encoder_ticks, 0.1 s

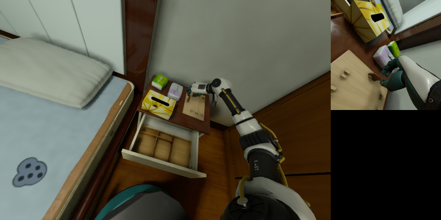R joints 36 68 79 89 -56 -69, 580 -596 253, 26 -27 -93, 71 70 0, 14, tips 15 32 125, 24 61 125, 6 61 126, -10 41 66, -21 39 59. Torso joints 20. Base. Head -33 31. Camera 299 -54 766, 37 -47 -80, -48 -84 26
2454,2817,2946,3063,1411,1264,14,15,32,125,24,61,125,6,61,126,-10,41,66,-21,39,59,20,0,0,2048,1668,2404

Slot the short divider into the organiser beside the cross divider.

2454,2813,2943,3063,1414,1257,14,15,32,125,24,61,125,6,61,126,-10,41,66,-21,39,59,20,0,0,2048,1668,2404
